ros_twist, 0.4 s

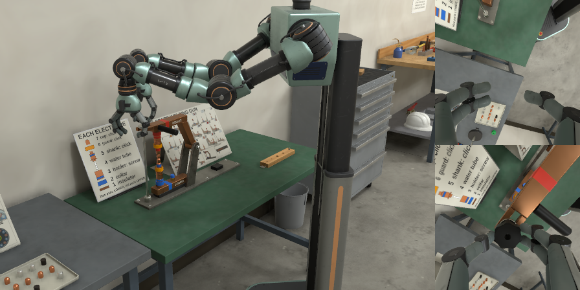R 645 -113 385, 0 0 -100, -99 11 0, 39, tips 0 -28 145, 12 28 147, -12 28 147. L 657 180 414, 0 1 -100, -87 49 1, 49, tips 0 33 129, 12 -32 130, -12 -32 130. Base. Camera 468 1647 940, -6 -93 -36, -100 7 -1

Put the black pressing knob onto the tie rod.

right_twist: {linear: {x: -0.001, y: 0.001, z: -0.015}, angular: {x: 0.00, y: 0.00, z: 0.00}}
right_gripper: {position: 0.023}
right_thumb: {thumb_x: 0.000, thumb_y: 0.027, thumb_z: -0.013}
right_index: {index_x: 0.000, index_y: -0.020, index_z: -0.008}
right_middle: {middle_x: 0.000, middle_y: -0.020, middle_z: -0.008}
left_twist: {linear: {x: 0.000, y: 0.000, z: 0.000}, angular: {x: 0.00, y: 0.00, z: 0.00}}
left_gripper: {position: 0.048}
left_thumb: {thumb_x: 0.000, thumb_y: 0.000, thumb_z: 0.000}
left_index: {index_x: 0.000, index_y: 0.000, index_z: 0.000}
left_middle: {middle_x: 0.000, middle_y: 0.000, middle_z: 0.000}
cmd_vel: {linear: {x: 0.000, y: 0.000}, angular: {z: 0.000}}
